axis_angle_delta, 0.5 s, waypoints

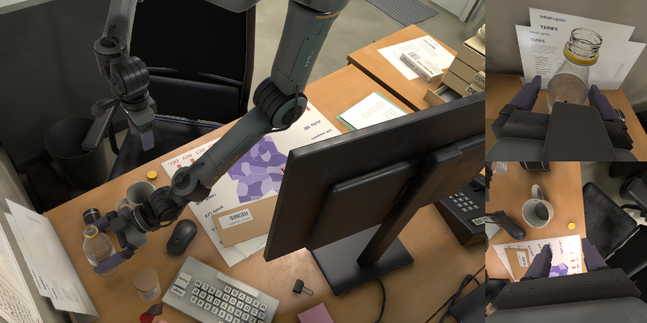R 182 -97 947, 0 0 -100, -38 -92 0, 58. L 463 -25 843, 78 -48 -41, -53 -85 0, 94. Base. Camera 676 448 1765, -55 -27 -79, -52 85 7

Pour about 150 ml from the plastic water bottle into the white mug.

right position: 0.0 0.0 0.0; rotation: -0.81 0.57 0.14 0.1
left position: 0.0 0.0 -1.5; rotation: 0.87 0.47 0.15 0.2
base: 0.0 0.0 0.0
